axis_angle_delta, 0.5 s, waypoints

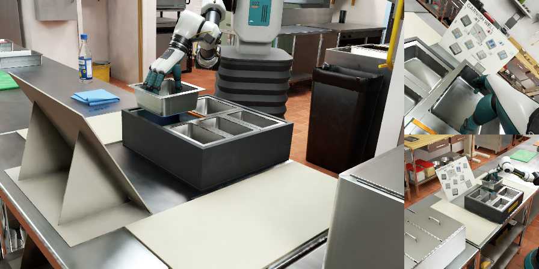R 620 -335 1076, -3 4 -100, 69 -72 -5, 87, tips 7 -6 124, 24 108 123, 4 86 125, -11 106 122, -19 34 62. Base. Camera 1784 -261 1395, -94 3 -35, 1 100 4

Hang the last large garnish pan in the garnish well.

position: -0.5 0.0 -6.5; rotation: -0.34 -0.55 0.76 0.7; gripper: 9.6; thumb: 0.5 -2.7 -1.2; index: 0.1 0.8 -0.3; middle: 0.0 0.0 0.0; ring: -0.2 1.8 -0.8; little: 0.0 0.0 0.0
base: 0.0 0.0 0.0
